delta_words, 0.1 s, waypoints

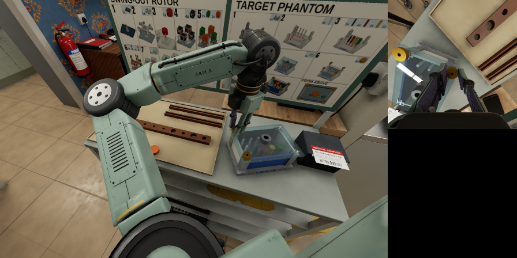R 145 369 356, 0 100 0, -49 0 87, 24. Base. Head -23 47. Camera 1347, 0 73 68, 100 0 0

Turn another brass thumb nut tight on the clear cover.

R left 1 down 1 tipaway 0 open 10 B500500501 E501500
